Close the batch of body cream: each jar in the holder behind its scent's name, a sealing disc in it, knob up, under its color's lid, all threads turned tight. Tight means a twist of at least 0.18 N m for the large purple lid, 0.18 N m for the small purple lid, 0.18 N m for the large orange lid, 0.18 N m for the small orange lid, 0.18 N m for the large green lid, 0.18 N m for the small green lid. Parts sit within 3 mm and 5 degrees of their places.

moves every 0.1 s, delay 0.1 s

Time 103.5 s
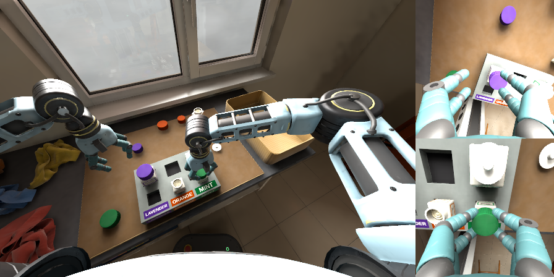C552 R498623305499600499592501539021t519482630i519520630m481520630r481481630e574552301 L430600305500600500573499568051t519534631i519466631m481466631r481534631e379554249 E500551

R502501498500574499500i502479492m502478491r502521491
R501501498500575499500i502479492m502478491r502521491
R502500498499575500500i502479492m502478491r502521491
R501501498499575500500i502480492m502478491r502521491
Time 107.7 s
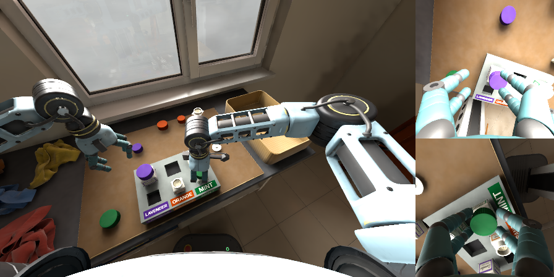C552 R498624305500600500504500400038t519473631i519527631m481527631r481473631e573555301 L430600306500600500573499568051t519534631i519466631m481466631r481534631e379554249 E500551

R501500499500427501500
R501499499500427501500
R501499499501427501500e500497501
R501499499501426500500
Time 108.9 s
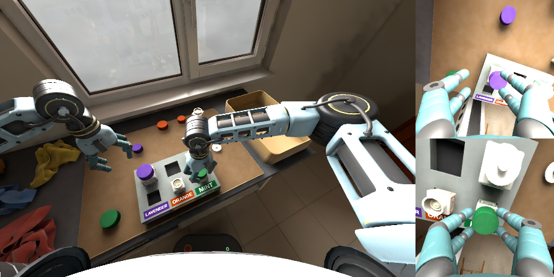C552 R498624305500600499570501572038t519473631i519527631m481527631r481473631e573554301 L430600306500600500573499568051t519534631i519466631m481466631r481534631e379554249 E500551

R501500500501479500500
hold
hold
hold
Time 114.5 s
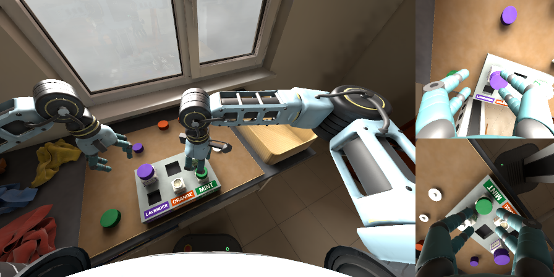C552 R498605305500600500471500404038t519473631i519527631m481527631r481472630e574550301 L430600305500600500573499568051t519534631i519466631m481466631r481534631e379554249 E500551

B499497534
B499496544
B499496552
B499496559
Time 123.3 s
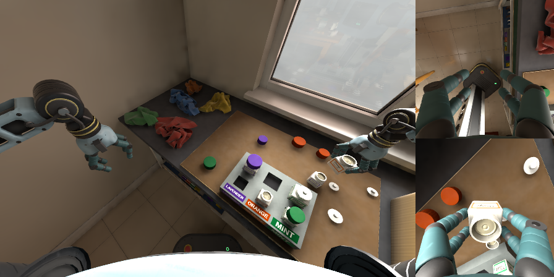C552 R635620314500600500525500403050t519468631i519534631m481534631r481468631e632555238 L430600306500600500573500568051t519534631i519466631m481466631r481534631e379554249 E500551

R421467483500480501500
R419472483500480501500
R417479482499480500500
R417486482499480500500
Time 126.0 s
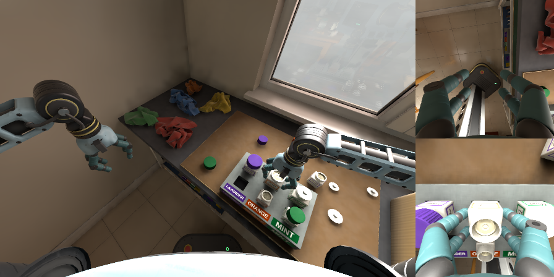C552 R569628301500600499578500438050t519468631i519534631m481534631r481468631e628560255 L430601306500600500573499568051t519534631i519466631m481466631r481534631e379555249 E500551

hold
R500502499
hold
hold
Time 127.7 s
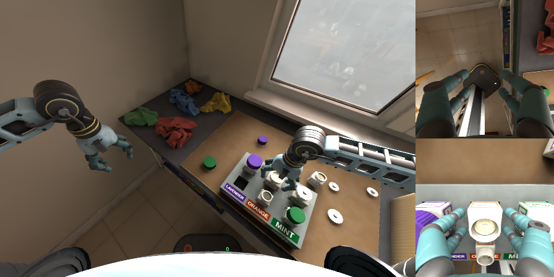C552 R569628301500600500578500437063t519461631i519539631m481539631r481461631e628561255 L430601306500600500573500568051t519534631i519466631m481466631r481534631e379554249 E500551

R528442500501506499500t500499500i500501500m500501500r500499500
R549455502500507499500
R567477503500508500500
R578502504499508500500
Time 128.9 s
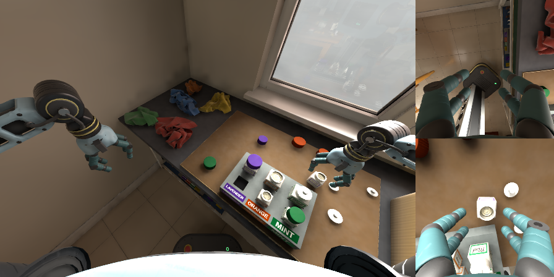C552 R615626304499600500563500423061t519461631i519539631m481539631r481462631e632553232 L430601306500600500573499568051t519534631i519466631m481466631r481534631e379555249 E500551

hold
hold
R501509500t500505500i500495500m500495500r500505500
R501518500500501500500
R501525500t500505500i500495500m500495500r500505500
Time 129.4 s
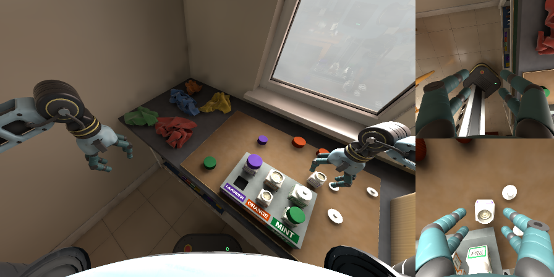C552 R616626304500600500563500422059t519462631i519538631m481538631r481462631e632553232 L430601306500600500573500568051t519534631i519466631m481466631r481534631e379555249 E500551

R500527499t500505500i500495500m500495500r500505500
R500522499t500505500i500495500m500495500r500505500
R500516499t500505500i500495500m500495500r500505500
R500509499t500505500i500495500m500495500r500505500
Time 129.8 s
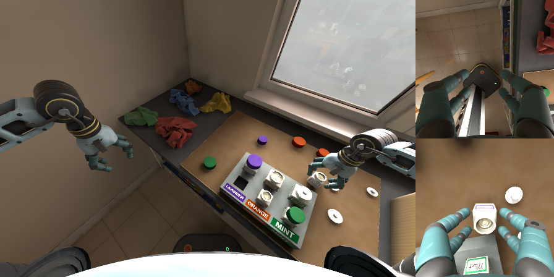C552 R616634304500600500562500422047t519469631i519532631m481532631r481468631e632554234 L430601306500600500573500568051t519534631i519466631m481466631r481534631e379555249 E500551

Rt500504500i500495500m500495500r500505500
Rt499500500i500499500m500499500r500501500
Rt500505499i500490498m500490498r500510498
Rt500512497i500480495m500481495r500519495
Rt500517495i500474491m500475491r500526491
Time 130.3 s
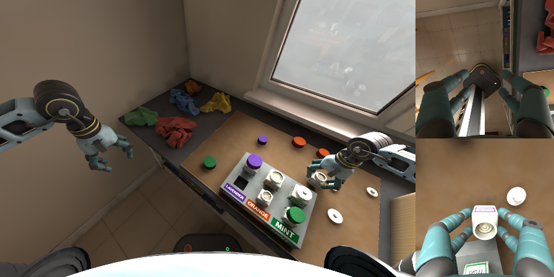C552 R616636305500600500562500422041t518472631i519529631m481529631r481472631e632555235 L430601306500600500573499568051t519534631i519466631m481466631r481534631e379555249 E500551

Ri500475492
Rm500476492
Rt500515496r500524492
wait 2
R493487499
R484473498501499500500
R472456498501497500500
R461445497500496500500e501499497
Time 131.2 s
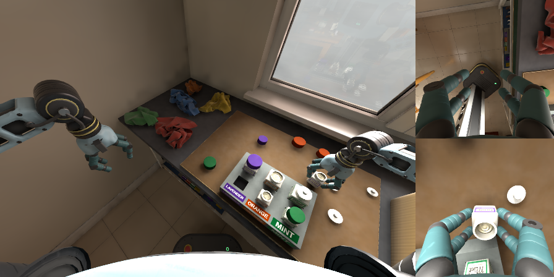C552 R615634304500600500562500422038t519473630i519528631m481527631r481473631e632554234 L430601306500600500573500568051t519534631i519466631m481466631r481534631e379555249 E500551

R452440496500495500500
R445441496500495500500
R439446495500495500500
R435451495499495500500
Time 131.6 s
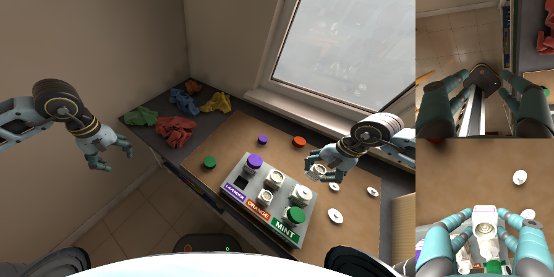C552 R602617304500600501566501425038t519473630i519528631m481527631r481473631e632553234 L430600306500600500573500568051t519534631i519466631m481466631r481534631e379554249 E500551

R430458495499495500500e495502544
R426465494499495500500
R423474494500495500500e486499561 Le500498500
R421484494500495501500e480500567
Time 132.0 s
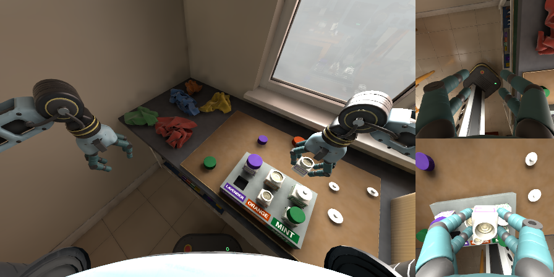C552 R581604303501600501570500428038t519473630i519528631m481527631r481473631e631555245 L430601306500600500573500568051t519534631i519466631m481466631r481534631e379555249 E500551

R420496494500495501500e472501570
R421509494499495501500e465504570
R427525494500496500500
R435540495500496500500
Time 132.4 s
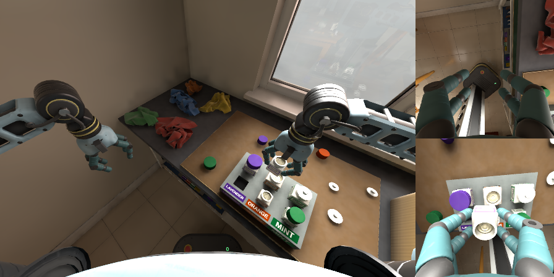C552 R558601301501600501573500432038t519473630i519528631m481527631r481473631e624555265 L430601306500600500573500568051t519534631i519466631m481466631r481534631e379555249 E500551

R450552495500495501500
R464557496500495501500
R478553497500496502500
R488545497500497501500
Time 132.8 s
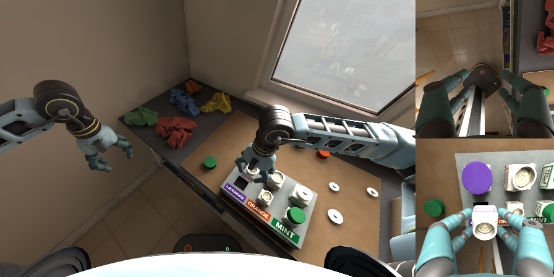C552 R541614300501600500576499435038t519473630i519528631m481527631r481473631e614561280 L430601306500600500573499568051t519534631i519466631m481466631r481534631e379555249 E500551

R495530498
hold
R499506499501499501500
hold
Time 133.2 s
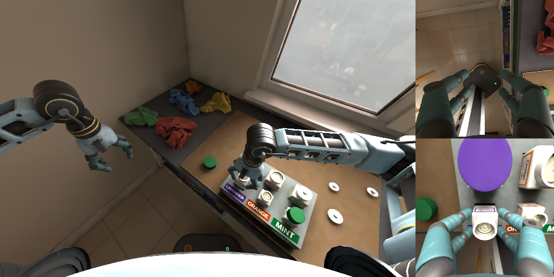C552 R537626300501600500578499437038t519473630i519528631m481527631r481473631e611566281 L430601306500600500573499568051t519534631i519466631m481466631r481534631e379555249 E500551

hold
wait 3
R501499498
R502499498
hold
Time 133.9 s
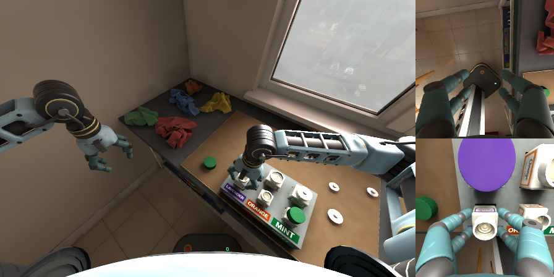C552 R537626300500600501578500438038t519473630i519528631m481527631r481473631e611566281 L430601306500600500573499568051t519534631i519466631m481466631r481534631e379555249 E500551

hold
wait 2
R500500499
R500501500499500500500
R500503500
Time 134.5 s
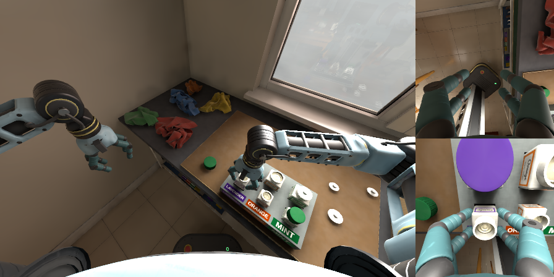C552 R537626300500600501578500438038t519473630i519528631m481527631r481473631e611566281 L430601306500600500573499568051t519534631i519466631m481466631r481534631e379555249 E500551

R500505500
R501506499
R501507499
R501507499
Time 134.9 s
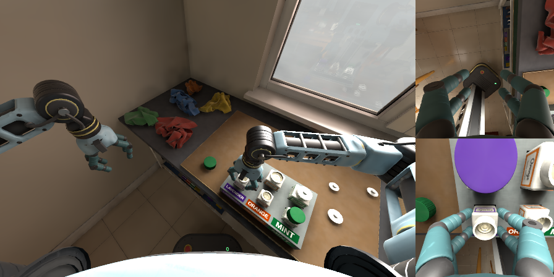C552 R537628300500600499578499438038t519473630i519528631m481527631r481473631e611567281 L430601306500600500573499568051t519534631i519466631m481466631r481534631e379555249 E500551

R500507499
R500507499
R500507499
R501506499
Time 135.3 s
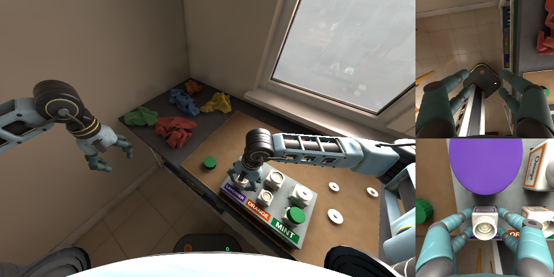C552 R537631300500600500578500438038t519473630i519528631m481527631r481473631e611568281 L430601306500600500573499568051t519534631i519466631m481466631r481534631e379555249 E500551

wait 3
Rt500511497i499481494m499482495r499519494
R501500499t500504499i500493499m500494499r500506499
Rt500499500i500501500m500501500r500499500
R500498499t500497500i500503500m500503500r500497500
R500490499t500495500i500505500m500505500r500495500
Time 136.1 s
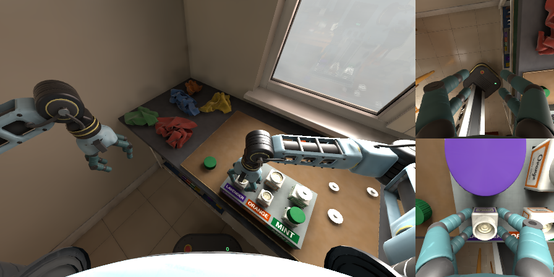C552 R538632300500600500578500438040t519473630i519528631m481528631r481472631e611569281 L430601306500600500573499568051t519534631i519466631m481466631r481534631e379555249 E500551

R500479499t500494500i500506500m500506500r500494500
R501472499501500500500i500504500
R501472499t500498501m500502500r500498500
R501480499m500501500
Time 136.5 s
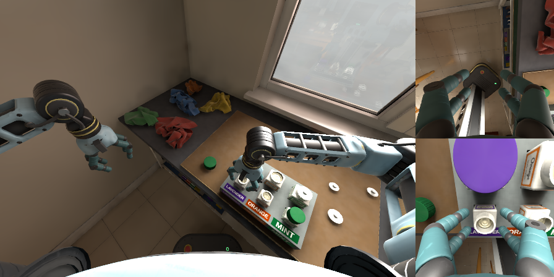C552 R537627300500600500578500438052t519466630i519534631m481534631r481466631e611567281 L430601306500600500573499568051t519534631i519466631m481466631r481534631e379555249 E500551

hold
R500495499
hold
hold
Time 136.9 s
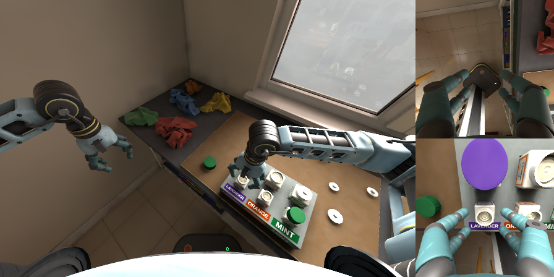C552 R538622300500600500578500438053t519466631i519534631m481534631r481466631e612565281 L430601306500600500573499568051t519534631i519466631m481466631r481534631e379555249 E500551

hold
R511489495i500499500m500499500
R524478491499500501500t500505499i500493499m500493499r500507499
R542467487t500503500i500497500m500497500r500503500
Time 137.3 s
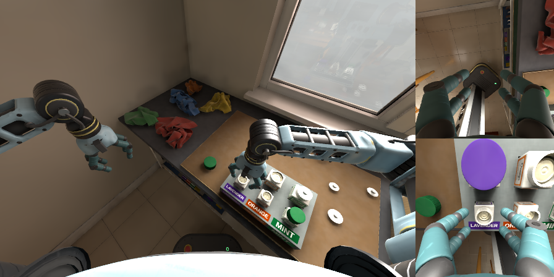C552 R539621299500600500578500438052t519466631i519534631m481534631r481466631e612565281 L430601306500600500573499568051t519534631i519466631m481466631r481534631e379555249 E500551

R557463486t500507499i500491499m500491499r500510499
R570466490t500500501i500500501m500500501r500500501
R579474494t500499500
R584484494
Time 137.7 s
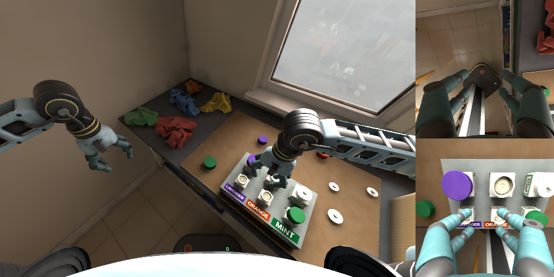C552 R552611296499600500578501438041t519471631i519528631m481528630r481472631e623559266 L430601306500600500573499568051t519534631i519466631m481466631r481534631e379555249 E500551

R586493490i500502500m500502500r500498500
R586502482
R584509474e503489410
R579517466e494490410
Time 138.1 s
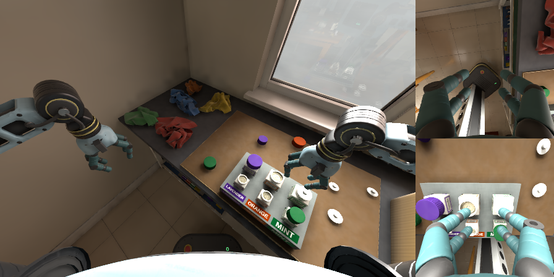C552 R581608293498600500578501438046t519469631i519531631m481531631r481469631e632554240 L430601306500600500573499568051t519534631i519466631m481466631r481534631e379555249 E500551

R574524460e486492415
R566533454
R558542452
R547549454
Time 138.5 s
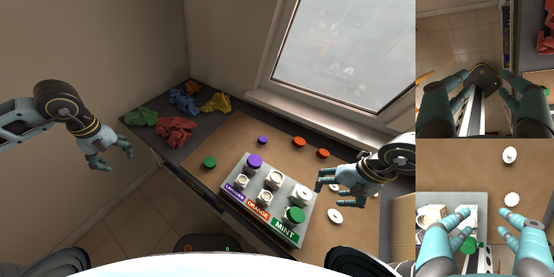C552 R603616282498600500578501438046t519469631i519531631m481531631r481469631e629551213 L430600306500600500573499568051t519534631i519466631m481466631r481534631e379555250 E500551

R536552460
R525548469e491493484
R517541478e496499492
R510528486e499500498
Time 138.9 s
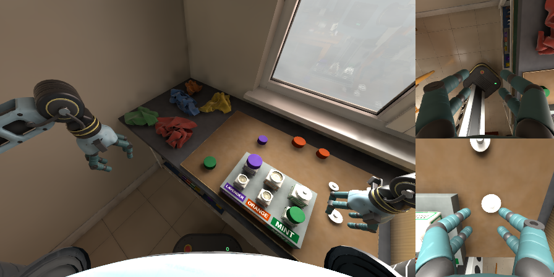C552 R615631271499600499578501438046t519469631i519531631m481531631r481469631e624547201 L430600306500600500573499568051t519534631i519466631m481466631r481534631e379555250 E500551

Re500500500
hold
hold
hold
